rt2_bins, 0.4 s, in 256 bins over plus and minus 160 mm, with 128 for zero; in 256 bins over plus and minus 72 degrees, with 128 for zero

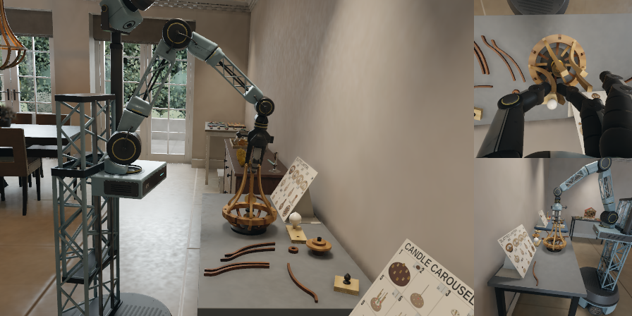R 594 170 309, -9 5 -99, -9 99 6, 7, tips 0 -16 176, 30 95 176, 0 14 179, -30 95 176. Base. Camera 655 -1475 674, -8 98 -20, 99 10 5

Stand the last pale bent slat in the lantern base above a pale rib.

0 128 128 136 128 128 128 229 128 125 128 128 136 124 128 132 128 128 136 124 128 128 128
